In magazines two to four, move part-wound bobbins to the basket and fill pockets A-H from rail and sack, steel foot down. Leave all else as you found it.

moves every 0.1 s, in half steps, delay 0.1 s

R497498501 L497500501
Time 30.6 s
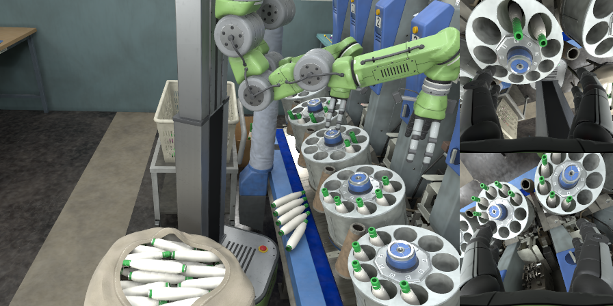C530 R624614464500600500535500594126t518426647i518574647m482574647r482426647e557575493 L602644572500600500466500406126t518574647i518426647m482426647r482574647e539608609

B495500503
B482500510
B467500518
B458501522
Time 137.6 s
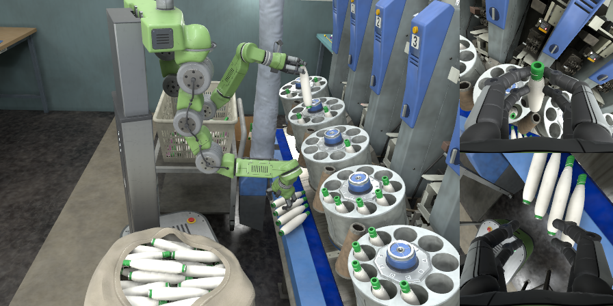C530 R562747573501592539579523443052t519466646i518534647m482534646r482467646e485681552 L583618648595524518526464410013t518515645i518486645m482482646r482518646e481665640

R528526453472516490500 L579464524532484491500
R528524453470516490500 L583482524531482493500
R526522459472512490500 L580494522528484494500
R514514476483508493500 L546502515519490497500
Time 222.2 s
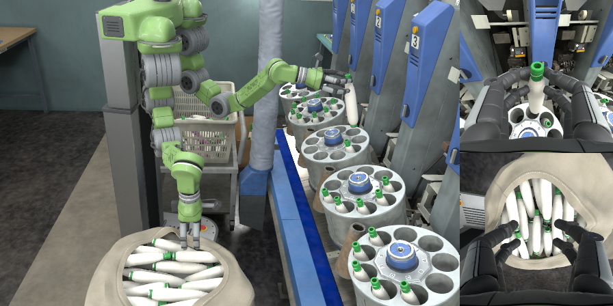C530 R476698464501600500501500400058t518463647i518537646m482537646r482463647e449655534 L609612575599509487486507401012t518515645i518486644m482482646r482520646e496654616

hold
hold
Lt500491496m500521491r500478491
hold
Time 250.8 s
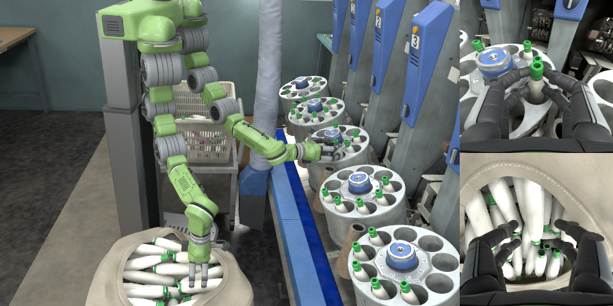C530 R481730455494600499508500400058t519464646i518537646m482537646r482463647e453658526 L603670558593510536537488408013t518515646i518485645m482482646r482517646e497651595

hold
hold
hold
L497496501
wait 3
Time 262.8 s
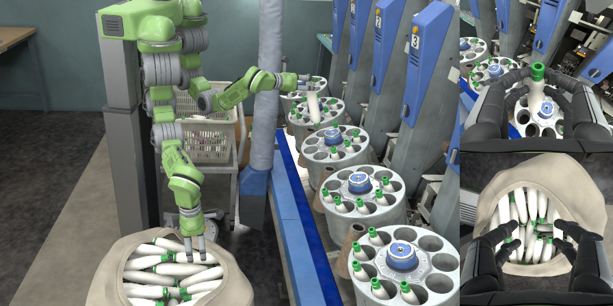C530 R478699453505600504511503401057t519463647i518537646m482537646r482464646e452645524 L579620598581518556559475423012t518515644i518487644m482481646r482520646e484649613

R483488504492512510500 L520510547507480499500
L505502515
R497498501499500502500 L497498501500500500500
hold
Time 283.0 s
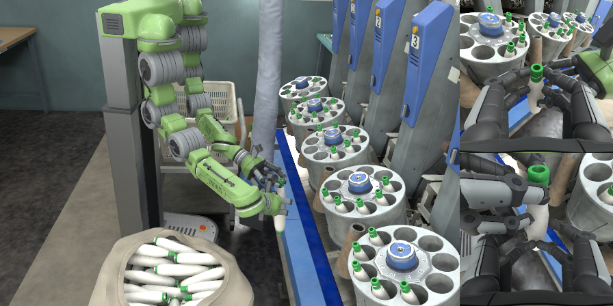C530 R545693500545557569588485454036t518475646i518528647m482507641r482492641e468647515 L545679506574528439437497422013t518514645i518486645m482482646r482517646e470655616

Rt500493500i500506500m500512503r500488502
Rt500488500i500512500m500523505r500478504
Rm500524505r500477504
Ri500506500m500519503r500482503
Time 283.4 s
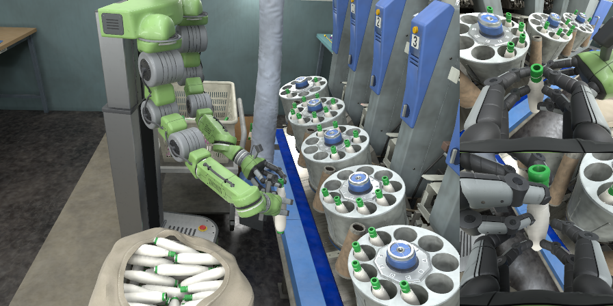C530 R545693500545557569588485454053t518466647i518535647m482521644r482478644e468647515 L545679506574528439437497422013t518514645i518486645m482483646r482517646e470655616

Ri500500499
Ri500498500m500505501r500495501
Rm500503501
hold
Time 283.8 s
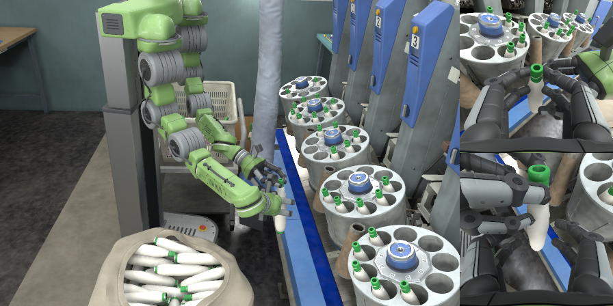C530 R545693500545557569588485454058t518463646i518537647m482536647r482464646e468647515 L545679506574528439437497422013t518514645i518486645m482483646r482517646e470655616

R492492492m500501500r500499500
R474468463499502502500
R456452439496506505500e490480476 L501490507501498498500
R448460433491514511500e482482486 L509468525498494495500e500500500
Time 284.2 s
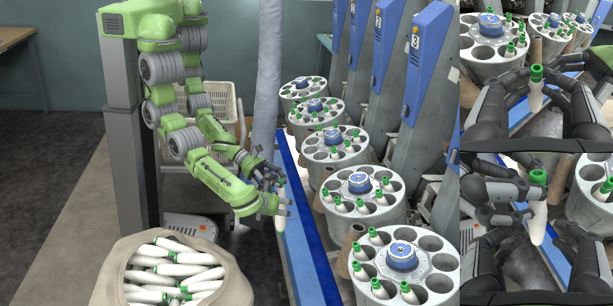C530 R540688492546558567587486453058t518463646i518537647m482537647r482463647e467644513 L546679507575527439437497422013t518514645i518486645m482483646r482517646e470655616

R443478438488522519500 L516448541498488490500
R442494446486526523500 L518440551498484490500
R441508454486526524500 L518438551498484490500
R441516459486524524500 L520438547498486490500
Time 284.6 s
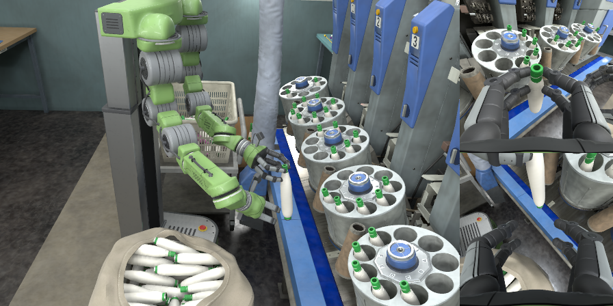C530 R527687479547571552578494438058t518463646i518537647m482537647r482463647e461642514 L550666516582521447445499416013t518514645i518486645m482483646r482517646e468655621

R442520461488526523500 L520438547498484490500
R442520463490526524500 L519440549499484493500
R438520466490526524500 L517440548499486493500
R439522469490526524500 L516438550499486491500
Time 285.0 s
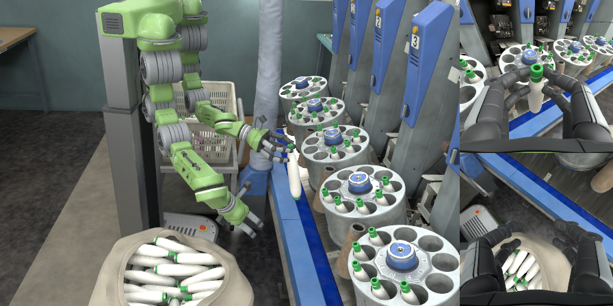C530 R514692470542583537565502424058t518463646i518537647m482537647r482463647e457643517 L555653527588516455455501411013t518514645i518486645m482483646r482517646e467653625

R439522470490526524500 L516440550499484491500
R438520472490526524500 L516442550499484493500
R437520474490526524500 L517440553498486495500
R439520475490528524500 L517440553499486493500
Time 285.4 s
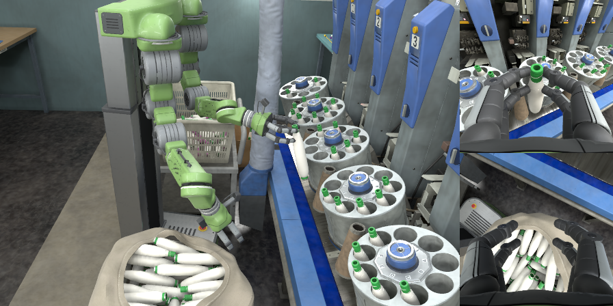C530 R500697463532592524547506412058t518463646i518537647m482537647r482463647e454644520 L559640538593511465464503407013t518514645i518486645m482483646r482517646e467651627

R439518479492528525500 L517444554500486494500
R442516483492526525500 L516448556500486496500
R449514488490526524500e493514517 L518448557500484496500
R454514496488526523500e495518524 L522456561502484496500
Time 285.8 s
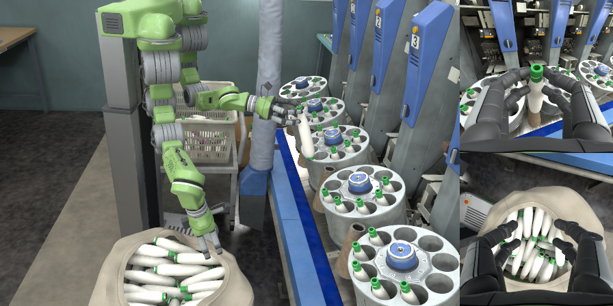C530 R487701458519597513526508404058t518463646i518537647m482537647r482463647e452646523 L563628550597507475475504403013t518514645i518486645m482483646r482517646e466649629

R461510506487524525500 L525468565503484499500
R470508516485522526500 L531486567502484501500
R479506519486518523500 L531502556504488502500
R489502515493510512500 L517506531502494501500
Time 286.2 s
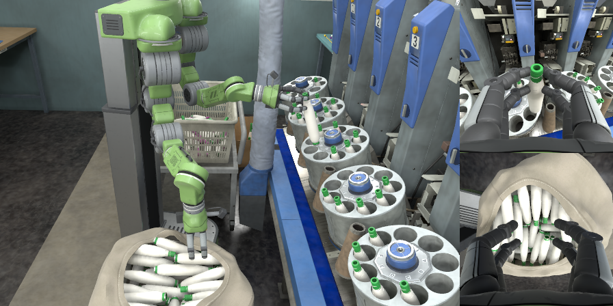C530 R480704460502600501509501400058t518463646i518537647m482537647r482463647e450649531 L570625564599508485485506401013t518514645i518486645m482483646r482517646e466648631

hold
L497498501500498500500
L497498501
hold
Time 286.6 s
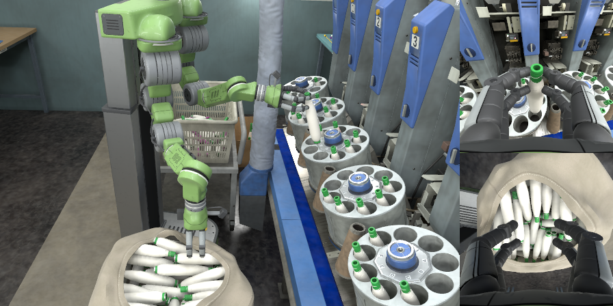C530 R480704461500600500508500400058t518463646i518537647m482537647r482463647e450649531 L571625565599509487486506401013t518514645i518486645m482483646r482517646e466648631

R488502504502500501500 L503510503
R455510505510500506500 L513544505
R427522509521500511500 L524572505
R423540514523502512500 L524576504501500498500
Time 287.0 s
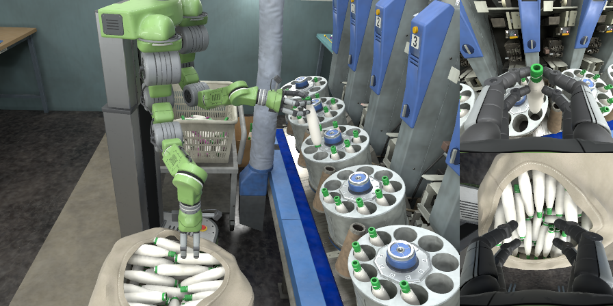C530 R471707462496600509507509401058t518463646i518537647m482537647r482463647e450648530 L574634565599509487486506401013t518514645i518486645m482483646r482517646e467650632

R433556520523502514500 L525574502
R446568525521500513500 L527576503
R457574526517500511500 L529580503
R467576528516500509500 L528582505
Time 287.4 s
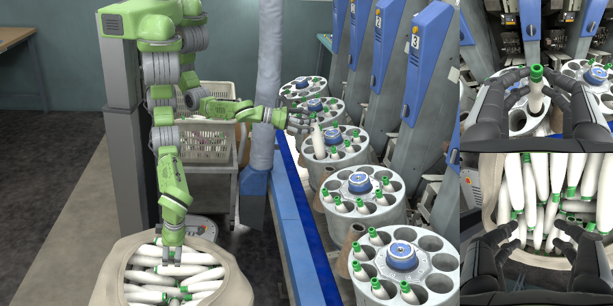C530 R458721467487596525505526403058t518463646i518537647m482537647r482463647e449652526 L580652565599508487487507401013t518514645i518486645m482483646r482517646e468656631

R476572527512500507500 L528584505
R483560521508500506500 L526578504
R489546517505500504500 L523570503
R495522511 L518556503
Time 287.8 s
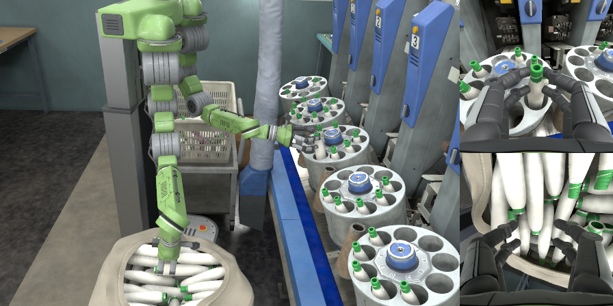C530 R454735472483593533504534406058t518463646i518537647m482537647r482463647e450656524 L587669566599508487487507401013t518514645i518486645m482483646r482517646e471660629

R498504504 L514540503
L506520502
hold
hold
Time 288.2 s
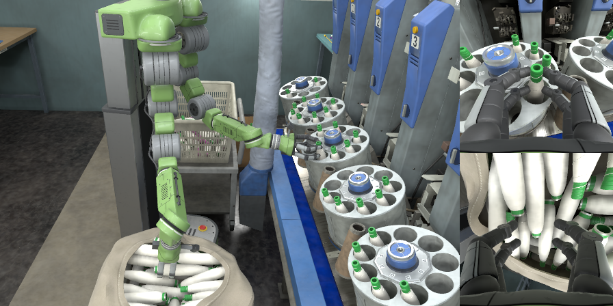C530 R454736472483593532504533406058t518463646i518537647m482537647r482463647e450656525 L589675566599508487487507401013t518514645i518486645m482483646r482517646e472662628

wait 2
L498496504
hold
L498496504
hold
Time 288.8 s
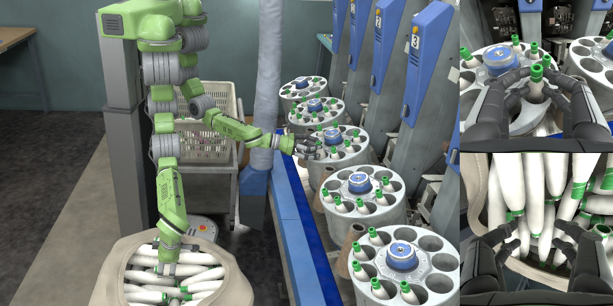C530 R454736472483593532504533406058t518463646i518537647m482537647r482463647e450656525 L589675566599508487486507401013t518514645i518486645m482483646r482517646e472662628

hold
R491534516486500498500t500501500i500499500m500499500r500501500 Lt500490496i500516493m500520492r500480491
R484566528471498497500t500505500i500495500m500495500r500505500e482540581 Lt500495499i500507498m500509497r500490497e500498500
R485562526475496498500 Lt500501500i500500501m500499500r500500501
R489542515485498500500t500505500i500495500m500495500r500505500 Li500499500r500501500
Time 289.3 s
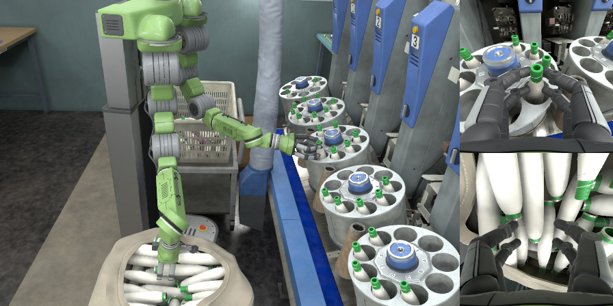C530 R452745476484596521505522403053t518465646i518535647m482535647r482465647e447662536 L589675566599508487486507401014t518515646i518485645m482482646r482517646e472662628

R496522505t500501500i500498500m500498500r500502500 Lt500501500i500499500m500499500r500501500
Rt500506499i500491498m500491498r500507499 Lt500502500i500498499m500498500r500502499
Rt500512497i500482495m500482495r500515496 Lt500504500i500497500m500496500r500504500
Rt500517496i500477493m500477493r500521494 Lt500508500i500492500m500493500r500507500
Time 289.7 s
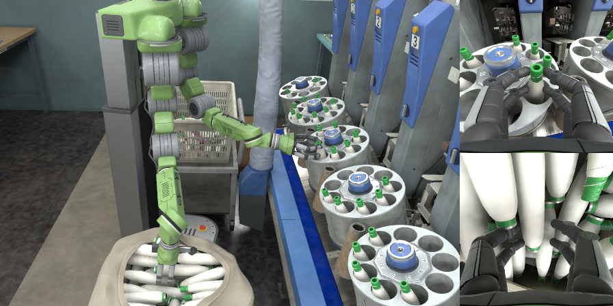C530 R452748476484597517505518402043t518470646i518528646m482528646r482472646e447663537 L589675566599508487486507401018t518517646i518483645m482480646r482520646e472662628

Rt500512497i500486496m500486496r500515496 Lm500495500r500506500
Rt500513497i500484495m500487496r500516495 Lt500505500i500494501
Rt500514496i500482494m500486495r500517494 Lt500503501
Rm500485495 Li500498501m500500501
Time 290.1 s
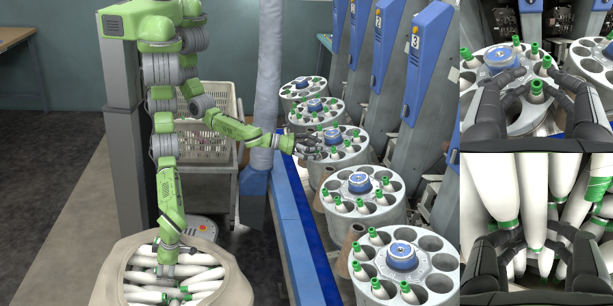C530 R452749476484597517505518402033t518474645i518523644m482520644r482478645e447663537 L589675566599508487486507401035t518525646i518475646m482474646r482526646e472662628

Rr500517494
hold
Lr500500501
hold
Rt500507498i500491497m500492498r500509497
Rt500499500i500499500m500499500r500501500
Ri500501500m500501500r500499500
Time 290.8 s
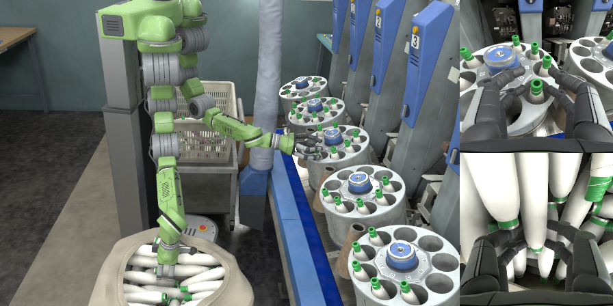C530 R452749476484597516505518402033t518474645i518523644m482520644r482477645e447663537 L589675566599508487486507401036t518526647i518474647m482474647r482526647e472662628

Rt500498500i500502500m500502500r500499500
Rr500499500
hold
R498506504
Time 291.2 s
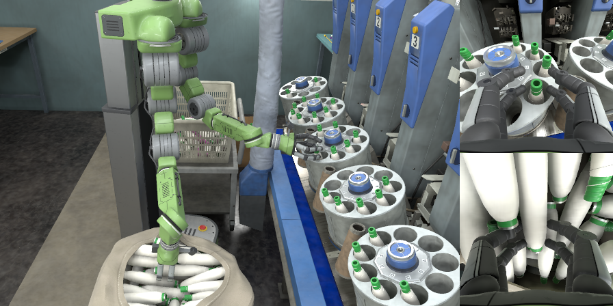C530 R452749476484597516505517402037t518472645i518525645m482522644r482475645e447663537 L589675566599508487486507401036t518526647i518474647m482474647r482526647e472662628

R496512505
R495520507
R494524508t500499501
R494526510t500499501
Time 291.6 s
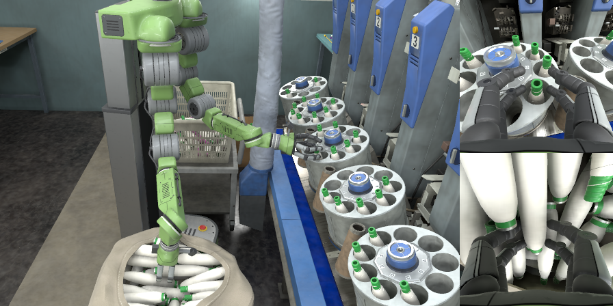C530 R452750476483597516505517402038t518471645i518525645m482522643r482475644e447663537 L589675566599508487487507401036t518526647i518474647m482474647r482526647e472662628

Rm500502502
hold
Rm500503503
Rm500504503r500500501
Rt500497502i500498502m500503505r500495503
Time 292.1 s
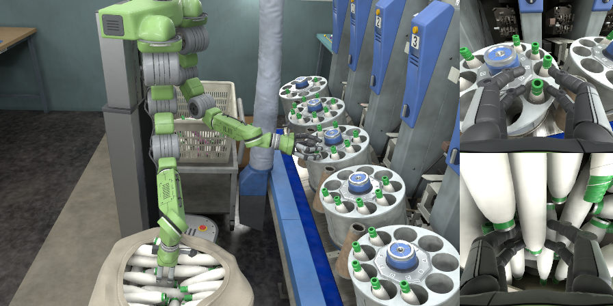C530 R452750476483597515505517402038t518471645i518525645m482521642r482475644e447663536 L589675566599508487487507401036t518526647i518474647m482474647r482526647e472662628

Ri500493502
Ri500497502r500496502
Ri500496501m500507504
R496524516503500497500t501503500i500496499m500502503r500503500
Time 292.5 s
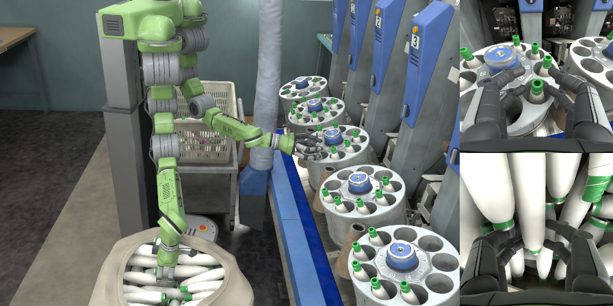C530 R452750475483597515506516401036t518469646i518521647m482518643r482473646e447663536 L589675566599508487486507401036t518526647i518474647m482474647r482526647e472662628

Rt501510498i500486495m500493500r500513497
Rt500517495i500477490m500484496r500523493
R494522515t500519494i500475489m500482494r500525492
hold
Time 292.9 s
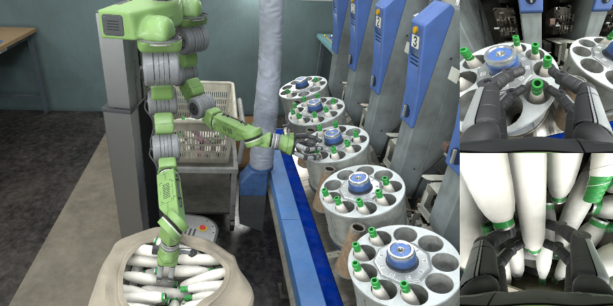C530 R452750475483597515506517402032t518471646i518519646m482517642r482474645e447663536 L589675566599508487486507401036t518526647i518474647m482474647r482526647e472662628

hold
R497484507501500498500 L489474500t500502500i500497500m500497500r500502500
R498448504 L479448498498500499500t500508500i500492500m500492500r500508500
R502422496500498496500t500516495m500481493 L469436496495502502500t500509500i500491500m500491500r500509500
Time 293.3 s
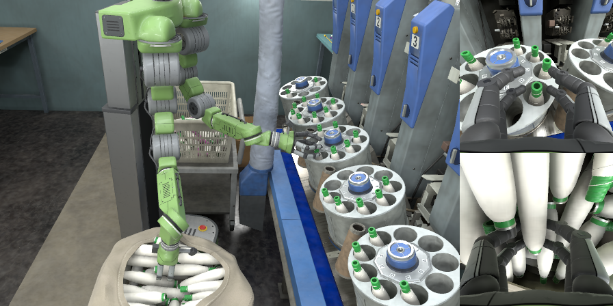C530 R452745476483597516506517402031t519473646i518520646m482518643r482475645e447662538 L587669566599508487486506401041t518528647i518472647m482472647r482528647e471660629

R506420500503494493500 L464438494490506502500
R524422504508486486500 L457452482485512505500
R544424503511478479500 L451470473482514508500
R559440505514476476500 L447490465483516510500
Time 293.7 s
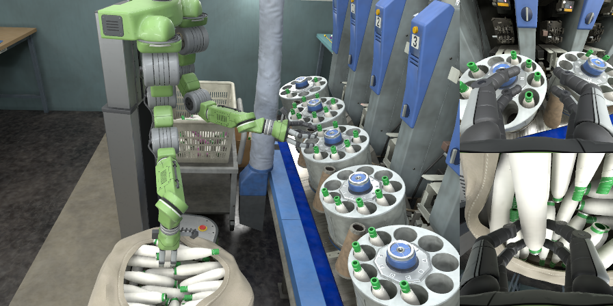C530 R457728476491598518518520404031t519473646i518520646m482518643r482475645e447656539 L577659562597510479479495402054t518535647i518465647m482466647r482535647e466657633

R568460509515476474500 L450508464484516513500
R575476513516478472500 L452518465484516513500
R576486516516478472500 L452524465486518514500
R575490518516478472500 L452526465485518515500
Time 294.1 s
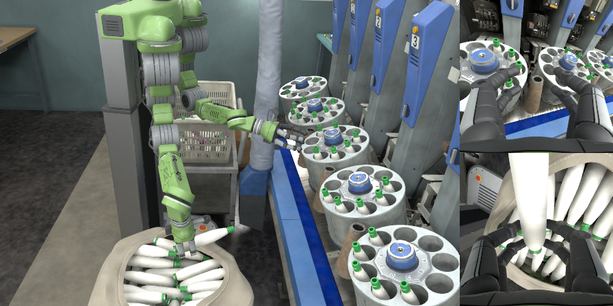C530 R473722479506596529538525411031t519473646i518520646m482518643r482475645e448653534 L566662553592517465468482407054t518535647i518465647m482465647r482535647e463657637

R575490518514480471500 L449526466485516515500
R572492519514482471500 L447526465487518516500
R571492521517482470500 L447526465487518516500
R573490523517480470500i500474488m500479492 L445528466487518516500
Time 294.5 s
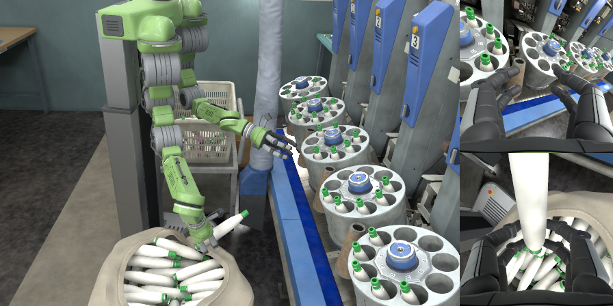C530 R490720483520589541556524421031t519473646i518520646m482518643r482475645e451651529 L555668544584523452460468414054t518535647i518465647m482465647r482535647e460656640

R573488528515480469500 L446528467487518516500
R575486533515482469500 L446526467487518516500
R575482538515482469500 L446526467487516516500
R576480542515482469500 L444526468487518516500
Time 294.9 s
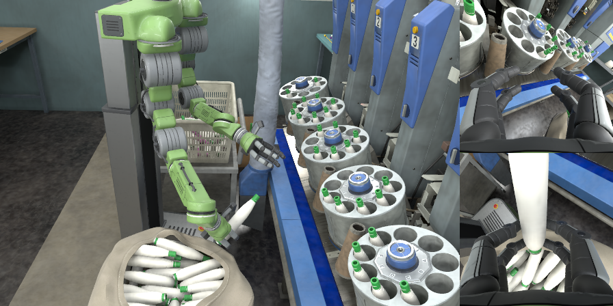C530 R506717490531578554572518433031t519473646i518520646m482518643r482475645e454651524 L543675536574528439455454423054t518535647i518465647m482465647r482535647e459657642

R575478544513482469500 L444526468487518516500
R574478546513482469500 L442526467487518516500
R570478544514484471500 L445524471488516514500
R545484527509490482500 L466516484494510510500
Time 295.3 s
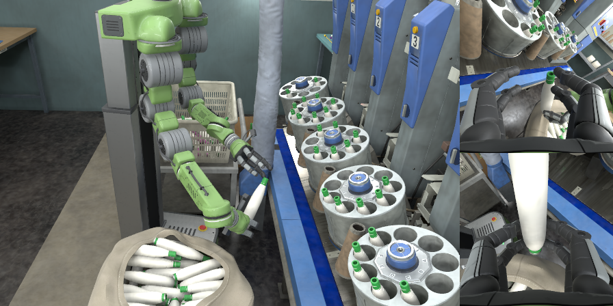C530 R523712500539565566583507444031t519473646i518520646m482518643r482475645e459651521 L530681529563530428452442434054t518535647i518465647m482465647r482535647e458658644

L489506495498504504500
hold
hold
L508498482502502496500t500497500i500503500m500503500r500497500
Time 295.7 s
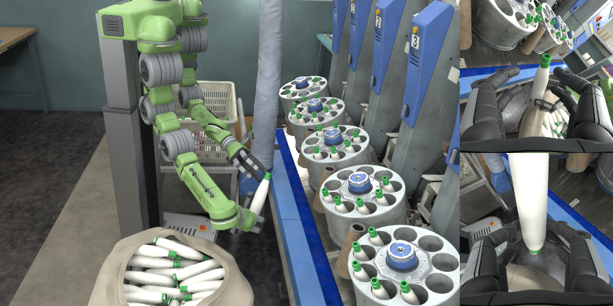C530 R525711501539563567584505446031t519473646i518520646m482518643r482475645e460651521 L529681528561530427452441436054t518535647i518465647m482465647r482535647e458658644

L519500460505502493500t500491500i500508500m500509500r500491500
L524500453506502492500t500488500i500512500m500513500r500488500
L522502457506504492500t500487500i500512500m500513500r500487500
L513500475504502495500t500487500i500512500m500513500r500487500
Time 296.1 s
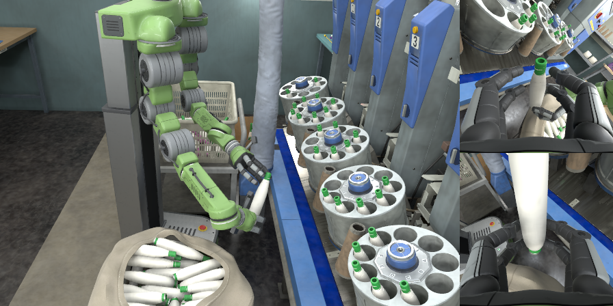C530 R525712501539563567584505446031t519473646i518520646m482518643r482475645e460651521 L534682518561529426447446435033t518524647i518475647m482476647r482525647e463658635

L502498494t500497499i500502499m500503499r500497499
Lt500495498i500507498m500508497r500492497
Lt500497498i500507497m500509496r500491496
Lt500495499i500508498m500510497r500490497
